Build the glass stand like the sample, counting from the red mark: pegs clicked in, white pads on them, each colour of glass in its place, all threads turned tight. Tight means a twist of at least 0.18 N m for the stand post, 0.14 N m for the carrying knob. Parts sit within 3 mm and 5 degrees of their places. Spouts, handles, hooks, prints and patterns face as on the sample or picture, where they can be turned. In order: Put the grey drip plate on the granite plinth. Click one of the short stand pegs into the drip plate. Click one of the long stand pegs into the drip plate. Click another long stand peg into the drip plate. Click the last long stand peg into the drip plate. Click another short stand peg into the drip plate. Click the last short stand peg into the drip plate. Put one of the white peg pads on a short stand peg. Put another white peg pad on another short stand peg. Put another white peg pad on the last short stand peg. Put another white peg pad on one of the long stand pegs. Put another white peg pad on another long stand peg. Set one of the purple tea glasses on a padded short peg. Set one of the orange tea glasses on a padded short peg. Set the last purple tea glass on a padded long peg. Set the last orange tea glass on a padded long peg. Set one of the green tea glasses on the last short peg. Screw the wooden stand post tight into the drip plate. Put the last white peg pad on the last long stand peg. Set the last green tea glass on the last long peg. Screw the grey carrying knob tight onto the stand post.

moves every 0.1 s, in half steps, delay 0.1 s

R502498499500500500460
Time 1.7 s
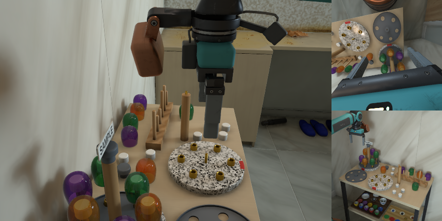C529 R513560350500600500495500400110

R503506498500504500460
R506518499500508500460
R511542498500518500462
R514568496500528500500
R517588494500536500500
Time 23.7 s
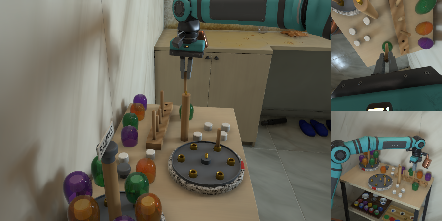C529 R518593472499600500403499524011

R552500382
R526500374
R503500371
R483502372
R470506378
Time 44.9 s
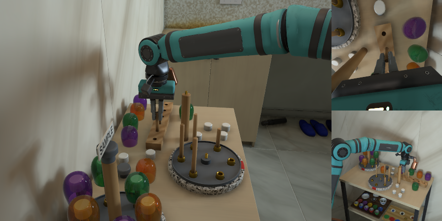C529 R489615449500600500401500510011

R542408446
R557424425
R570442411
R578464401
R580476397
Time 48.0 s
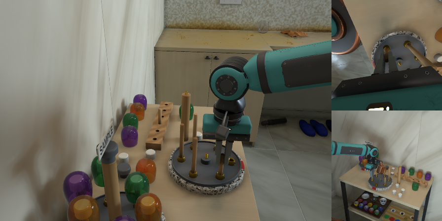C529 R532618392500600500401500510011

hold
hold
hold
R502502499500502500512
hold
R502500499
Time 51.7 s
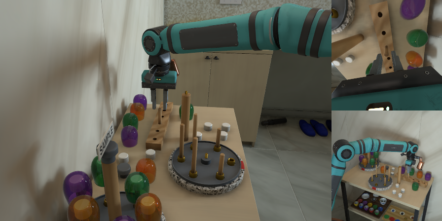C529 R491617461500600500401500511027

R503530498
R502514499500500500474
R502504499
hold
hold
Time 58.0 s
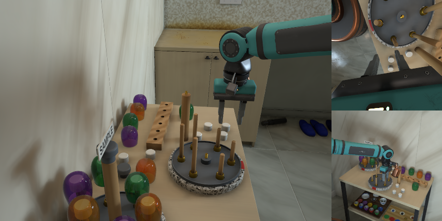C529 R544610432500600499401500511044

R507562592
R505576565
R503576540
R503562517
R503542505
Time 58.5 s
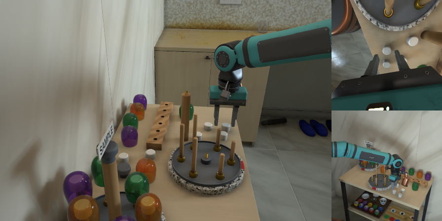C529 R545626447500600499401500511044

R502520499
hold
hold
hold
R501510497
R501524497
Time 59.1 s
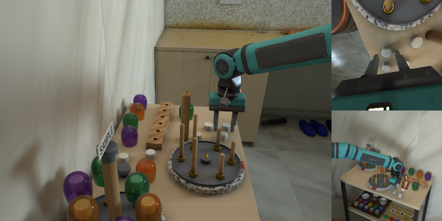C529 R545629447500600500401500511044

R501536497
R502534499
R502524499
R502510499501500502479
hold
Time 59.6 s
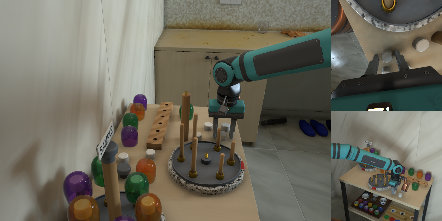C529 R545635447500600500401500511041

hold
hold
R502496499500498500493
R501484497500498500504
R501464494
R502432487
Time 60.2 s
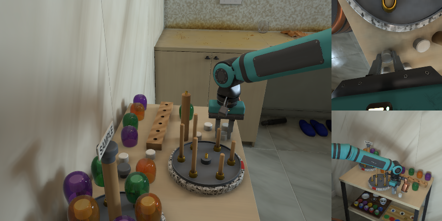C529 R545634447500600500401500510029

R500406477
R501392455
R499394433
R498412409
R497430392
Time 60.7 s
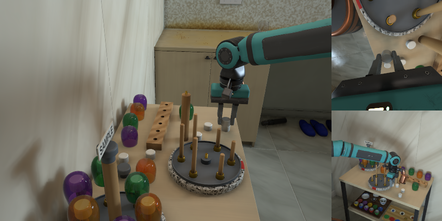C529 R544614438500600501401500510029

R497448380
R496458378
R497478387
R498496405
R499514437
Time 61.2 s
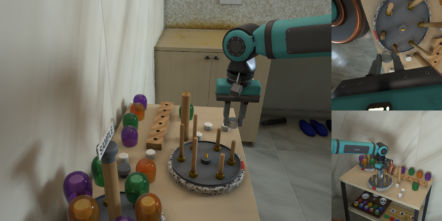C529 R543605412500600501401500510029

R500520465
R501516486
hold
R502500499500502500500
hold
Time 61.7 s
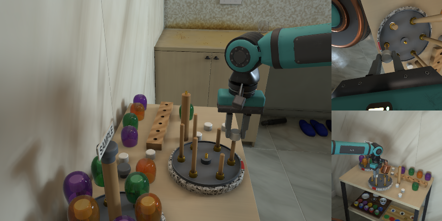C529 R543608406500600500401500511029

hold
R503506501
R503514501
R502520499
R500522500
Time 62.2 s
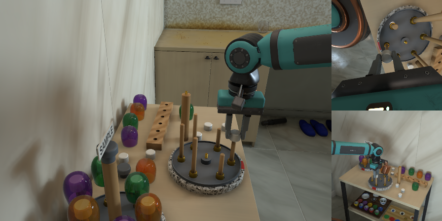C529 R543610406500600500401500511029

R502522499
R502522499
R502522499
R502524499
R502518499
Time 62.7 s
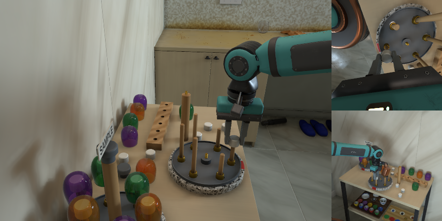C529 R543614406500600500401500511029

R502512499
R502506499
R502502499
R502500499
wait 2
R502500499500500500511
hold
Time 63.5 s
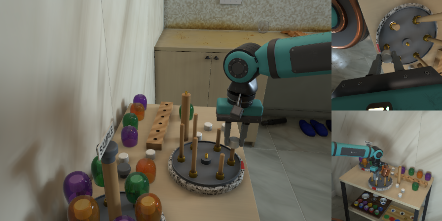C529 R543614406500600500401500511030

hold
hold
R502488499
R502474499
R503458505
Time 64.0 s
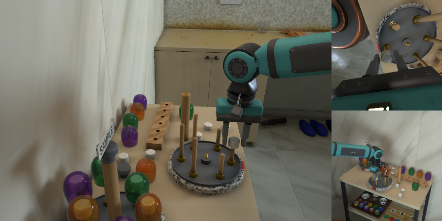C529 R543612406500600500401500511040

R503446517
R507452542
R511474575
R515504606500500500504
R518526621
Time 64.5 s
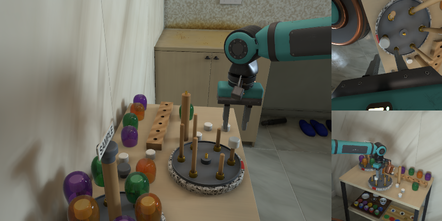C529 R545607421500600500401500511044

R519538622
R519544622
R518548621
R518552621
R517556612
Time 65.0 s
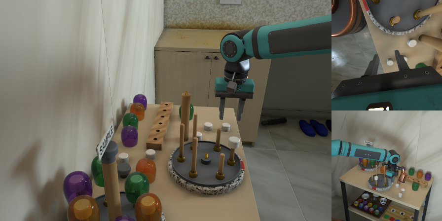C529 R548616446500600499401500511044

R515560594
R511554568
R507544538
R503528517
R502514503
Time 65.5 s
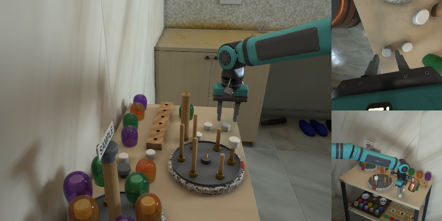C529 R550628461500600500401500511044

hold
hold
hold
R502510499
R501524497
R501536497
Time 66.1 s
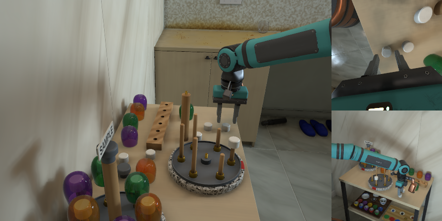C529 R550630461500600500401500511044

R501534497
R503522498
R502510499500500500479
hold
hold
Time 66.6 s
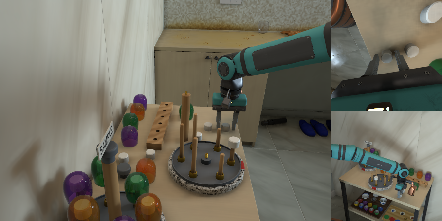C529 R550636461500600500401500511029

hold
R502496499
R502484496501500502494
R499468491
R494444475
R486426457
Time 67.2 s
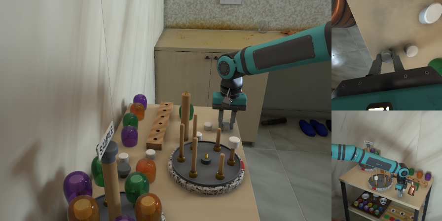C529 R550631459500600500401499511029

R478416434
R471416419
R467422408
R465430404
R465436402
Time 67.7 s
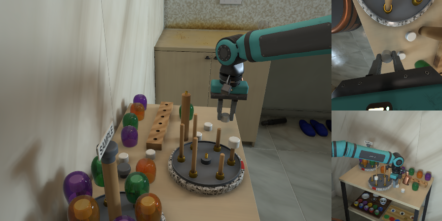C529 R544615444500600501401500511029

R467440403
R469456411
R476476426
R484500451
R492512472
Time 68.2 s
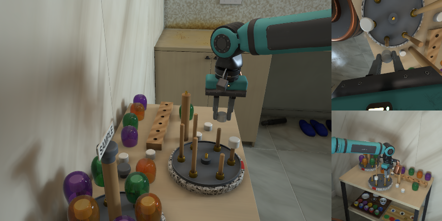C529 R536606424500600501401500511029

R497512488
R500506496
hold
hold
hold
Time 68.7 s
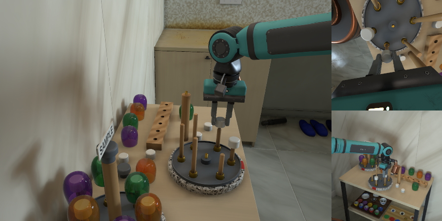C529 R536608423500600500401500511029

R502504499
R501512497
R501520497
R501522497
R502522499
R502520499500500500500
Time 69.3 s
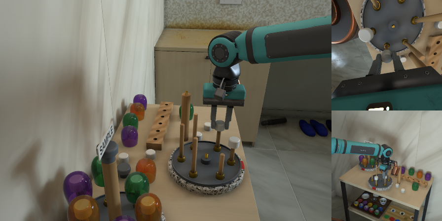C529 R536612423500600500401500511029

R502522499
R502524499
hold
hold
R502506499
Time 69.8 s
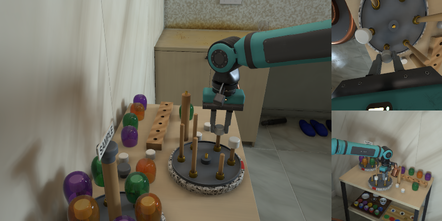C529 R536614423500600500401500511029

R502502499
R502500499
hold
hold
R503500498500500500511
hold
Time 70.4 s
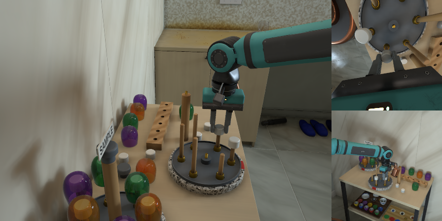C529 R536614423500600500401500511039

hold
hold
R501488497
R501474497
R502460503
R502448511
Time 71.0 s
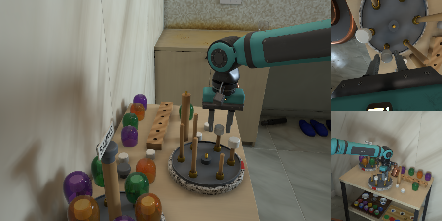C529 R536612423500600500401500511040

R500460535
R498486562
R497518591500500500504
R498542607
R496554613
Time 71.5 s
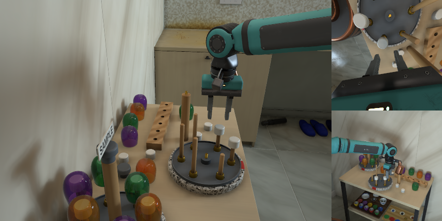C529 R535610438500600499401500511044

R498560611
R497562603
R499564587
R500556561
R500544535
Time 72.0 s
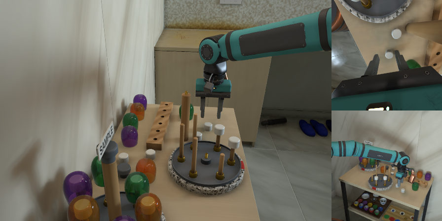C529 R534625460500600499401500511044

R499526514
hold
hold
hold
R502512499
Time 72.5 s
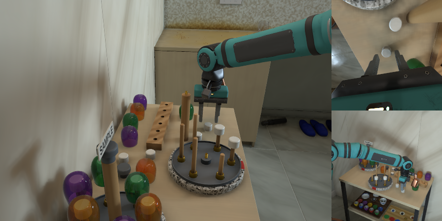C529 R534628462500600500401500511044

R502526499
R502536499
R502534496
R501522497
R502510499501500502479
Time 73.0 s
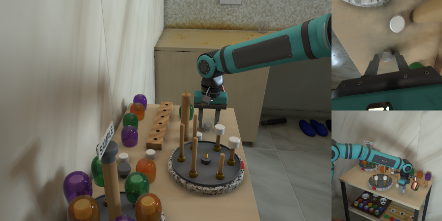C529 R534635462500600500401500511042

hold
hold
hold
R501496497
R501484497500500500494
R501468494
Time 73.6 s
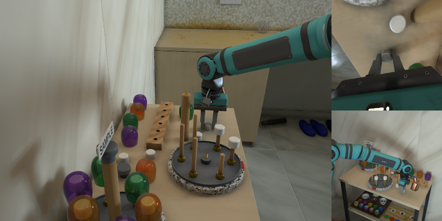C529 R534635462500600500401500511029

R502440485
R501416471
R500402451
R499404430
R500416411
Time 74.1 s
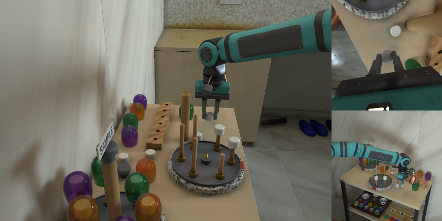C529 R534616452500600500401500511029

R499428400
R499442391
R500450385
R500458381
R499462379
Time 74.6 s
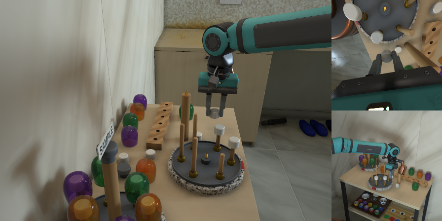C529 R533605427500600501401500511029

R499470379
R499476379
R499486376
R499496379
R499514395
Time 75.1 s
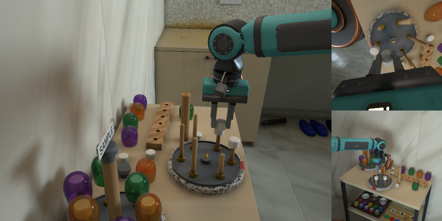C529 R533601400500600501401500511029

R499530418
R500536451
R500532477
R502518492
hold
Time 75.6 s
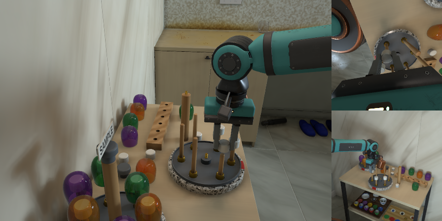C529 R532608392500600500401500511029

R502500499
hold
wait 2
R502504499
R500512500
R500518500
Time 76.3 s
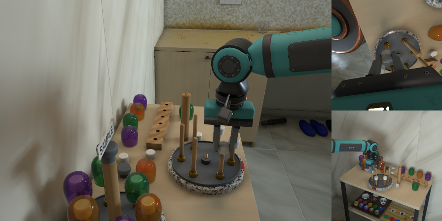C529 R532609392500600500401500511029

R500522500
R502522499
R502522499
R502522499
R502522499
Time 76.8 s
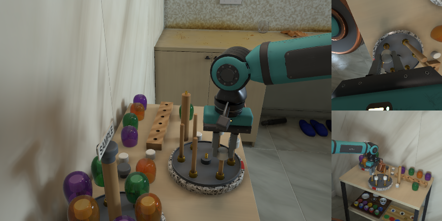C529 R532614392500600500401500511029

R502518499
R502512499
R502506499
R502502499
R502500499
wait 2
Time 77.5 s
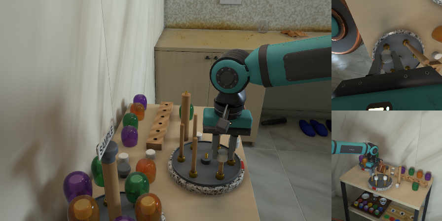C529 R532614392500600500401500511029

R502500499500500500511
hold
hold
hold
R502488499
R502476499
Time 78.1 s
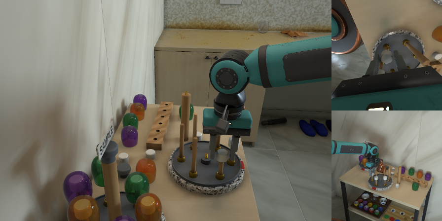C529 R532615392500600500401500511040

R498452501
R491426505
R471412518
R445418533
R419440547500500500504
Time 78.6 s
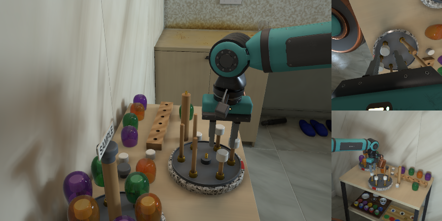C529 R529601394500600500401500511040

R402464558
R393484563
R391496564
R391506564
R397514561
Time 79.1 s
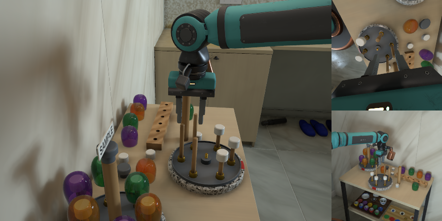C529 R504595409500600500401500511044

R405532556
R419556547
R436584537
R456604527
R473608517
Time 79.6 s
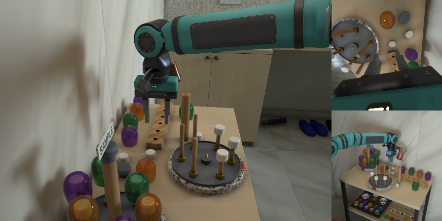C529 R486610419500600500401500511044

R486602508
R494582501
R500558500
R500532500
R502512499
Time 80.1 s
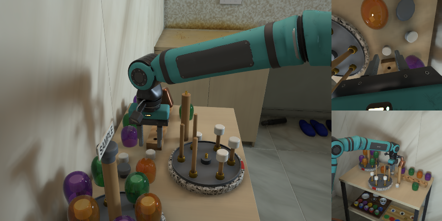C529 R484628421500600500401500511044

hold
hold
R501510497
R501526497
R501536497
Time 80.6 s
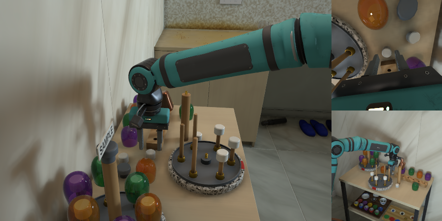C529 R484630421500600500401500511044

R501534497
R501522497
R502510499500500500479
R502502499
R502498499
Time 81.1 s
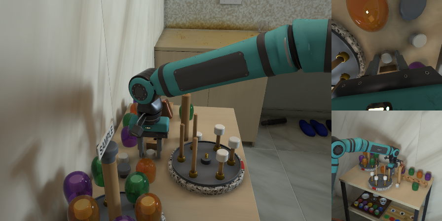C529 R484636421500600500401500511029

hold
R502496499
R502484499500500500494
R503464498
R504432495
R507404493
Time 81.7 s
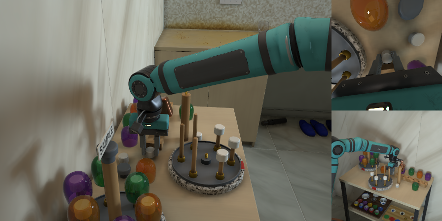C529 R484630420500600500401500511029

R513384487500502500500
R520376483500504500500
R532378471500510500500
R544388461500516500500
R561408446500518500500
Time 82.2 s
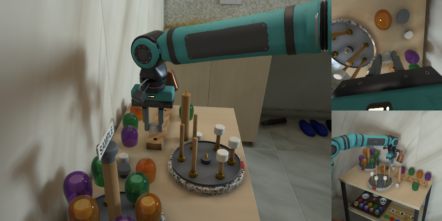C529 R490602415500600500402500518029

R575430435500518500500
R585454424500518500500
R592472420500520500500
R587486423499518498500
R577494434499516498500
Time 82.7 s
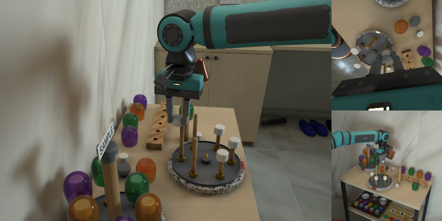C529 R507595400499600500405499531029

R552506454499510498500
R531512474500508500500
R513512490
hold
R503500498
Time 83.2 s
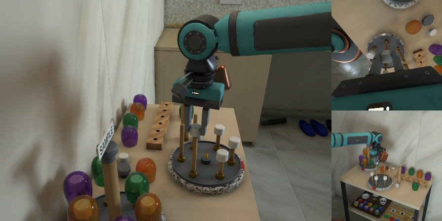C529 R514597394500600500407500537029

hold
hold
R502504496
R502512496
R502518496
R501520497
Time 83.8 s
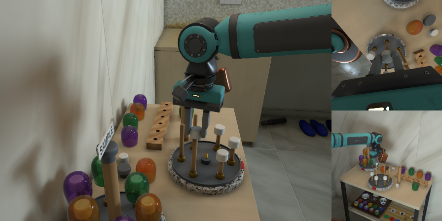C529 R515599394500600500407500537029

R502522499
R502522499
R502522499
R502522499
R502516499
